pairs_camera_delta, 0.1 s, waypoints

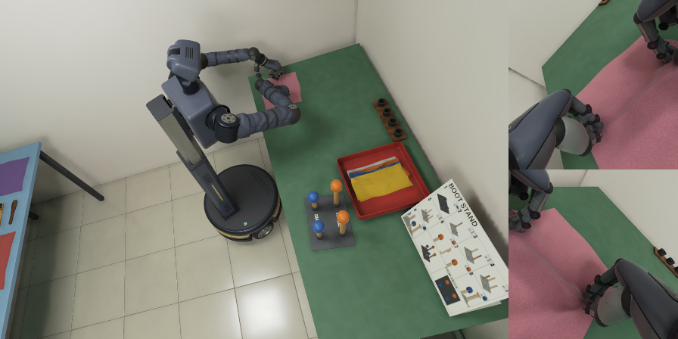R 169 -409 1953, 22 50 84, 90 -43 2, 0, tips 16 34 123, 24 48 125, 6 47 124, -10 41 57, -22 41 52. L 138 -558 2050, 21 50 84, -98 8 20, 0, tips 16 -39 122, 23 -49 125, 6 -47 123, -10 -40 60, -21 -40 54. Base. Camera 1489, -21 -50 -84

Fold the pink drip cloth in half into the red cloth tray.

R: position x=-2 y=-4 z=-8 rotation rx=+0.0 ry=-0.2 rz=-0.1 grip=+33 thumb thumb_x=-1 thumb_y=-13 thumb_z=+1 index index_x=+0 index_y=+22 index_z=+1 middle middle_x=+1 middle_y=+23 middle_z=+1 ring ring_x=+0 ring_y=+0 ring_z=+5 little little_x=+1 little_y=-1 little_z=+5 | L: position x=-1 y=-5 z=-8 rotation rx=+0.0 ry=+0.2 rz=-0.1 grip=+33 thumb thumb_x=-1 thumb_y=+17 thumb_z=+2 index index_x=+1 index_y=-21 index_z=+1 middle middle_x=+1 middle_y=-24 middle_z=+2 ring ring_x=+0 ring_y=-1 ring_z=+4 little little_x=+0 little_y=+1 little_z=+5 | base forward=+0 left=+0 turn_left=+0.0
